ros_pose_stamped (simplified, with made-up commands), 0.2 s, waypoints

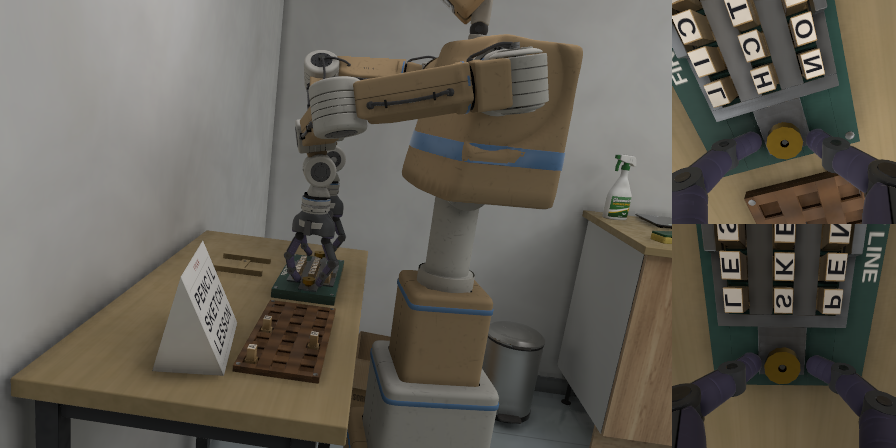R 283 -162 45, 1 2 -100, 98 -17 1, 35, tips 0 -26 146, 0 25 147. L 315 45 44, -1 -1 -100, -92 40 0, 34, tips 0 25 146, 0 -25 146. Base. Camera 377 1202 443, -9 -97 -23, -99 7 11
right_pose: {position: {x: 0.2830, y: -0.1619, z: 0.0451}, orientation: {x: -0.766, y: -0.643, z: -0.012, w: 0.005}}
right_gripper: {position: 0.0346}
right_thumb: {thumb_x: 0.0000, thumb_y: -0.0259, thumb_z: 0.1463}
right_index: {index_x: 0.0000, index_y: 0.0253, index_z: 0.1470}
left_pose: {position: {x: 0.3147, y: 0.0451, z: 0.0443}, orientation: {x: 0.548, y: -0.837, z: 0.001, w: 0.004}}
left_gripper: {position: 0.0342}
left_thumb: {thumb_x: 0.0000, thumb_y: 0.0255, thumb_z: 0.1458}
left_index: {index_x: 0.0000, index_y: -0.0253, index_z: 0.1464}
base: {forward: 0.0000, left: 0.0000, turn_left: 0.000}

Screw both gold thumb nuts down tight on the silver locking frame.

right_pose: {position: {x: 0.2819, y: -0.1620, z: 0.0447}, orientation: {x: -0.772, y: -0.636, z: -0.012, w: 0.006}}
right_gripper: {position: 0.0240}
right_thumb: {thumb_x: 0.0000, thumb_y: -0.0199, thumb_z: 0.1463}
right_index: {index_x: 0.0000, index_y: 0.0193, index_z: 0.1470}
left_pose: {position: {x: 0.3140, y: 0.0453, z: 0.0450}, orientation: {x: 0.540, y: -0.841, z: -0.001, w: 0.000}}
left_gripper: {position: 0.0262}
left_thumb: {thumb_x: 0.0000, thumb_y: 0.0215, thumb_z: 0.1458}
left_index: {index_x: 0.0000, index_y: -0.0203, index_z: 0.1464}
base: {forward: 0.0001, left: 0.0000, turn_left: 0.000}
